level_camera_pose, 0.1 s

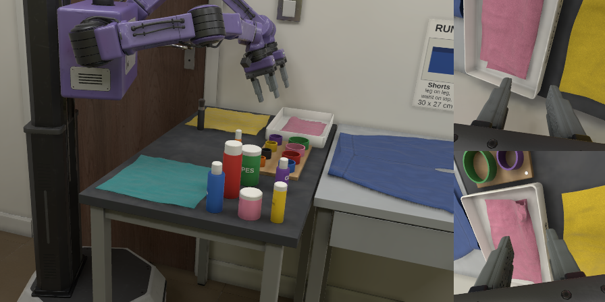R 162 385 1603, 36 93 -11, -89 38 27, 44. L 212 386 1769, 36 93 -10, -89 37 27, 46. Base. Camera 517, 2 34 94, 100 -7 0
R540596651536593489411538527044 L553596692536593490411537527046 B500500500

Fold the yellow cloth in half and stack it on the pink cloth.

R538596652533594490410535527044 L550597693533594491410534527043
